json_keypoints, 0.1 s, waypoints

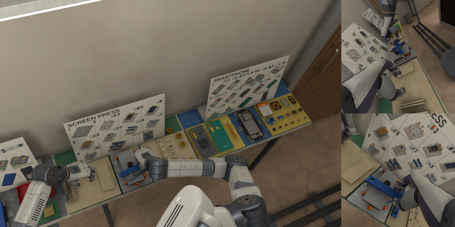R 471 -32 92, 2 1 -100, 100 8 2, 17, tips 15 31 124, 23 62 126, 6 63 124, -10 43 56, -22 42 51. L 478 211 119, 0 0 -100, -17 98 0, 38, tips 14 -20 124, 24 -73 125, 7 -74 125, -10 -40 66, -21 -39 59. Base. Camera -12 158 1404, 44 -27 -86, -40 -91 8
{"right": {"points": [468.2, -33.7, 212.3, 452.4, -33.9, 92.0, 488.9, -30.9, 92.8], "thumb": [15.0, 31.0, 124.0], "index": [23.3, 62.4, 125.7], "middle": [5.9, 62.9, 124.0], "ring": [-10.2, 42.6, 56.2], "little": [-21.9, 41.8, 51.0]}, "left": {"points": [478.7, 211.1, 238.9, 473.4, 239.7, 118.9, 483.5, 182.1, 118.9], "thumb": [14.5, -19.8, 124.1], "index": [24.1, -72.9, 125.2], "middle": [6.5, -73.6, 125.3], "ring": [-10.1, -40.2, 65.8], "little": [-21.3, -39.1, 59.5]}, "base": [0.0, 0.0, 0.000]}

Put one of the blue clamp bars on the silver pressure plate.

{"right": {"points": [466.3, -27.3, 208.4, 457.9, -27.2, 88.2, 479.3, -27.1, 88.6], "thumb": [17.0, 51.3, 116.8], "index": [21.7, 50.5, 121.6], "middle": [6.0, 54.5, 120.7], "ring": [-10.7, 42.1, 55.8], "little": [-21.4, 41.2, 51.6]}, "left": {"points": [480.2, 210.9, 238.0, 474.7, 239.7, 118.0, 484.5, 181.5, 118.1], "thumb": [14.6, -19.1, 124.1], "index": [24.2, -73.8, 125.2], "middle": [6.5, -75.3, 125.4], "ring": [-10.2, -40.4, 65.7], "little": [-21.0, -39.0, 59.4]}, "base": [0.0, -0.6, 0.000]}
